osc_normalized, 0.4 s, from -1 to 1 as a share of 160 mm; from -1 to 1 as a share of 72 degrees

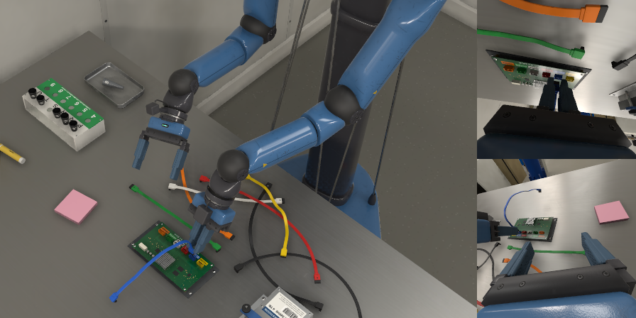R 583 -197 103, 82 20 -54, 14 -98 -14, 94. L 679 -10 50, 53 -9 -84, 17 99 0, 13. Camera 1510 569 1589, -55 -32 -77, -54 84 4

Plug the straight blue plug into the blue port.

[0.000, 0.000, 0.000, 0.000, 0.000, 0.000, -1.00, 0.007, 0.000, -0.029, 0.002, 0.002, -0.001, 1.00]
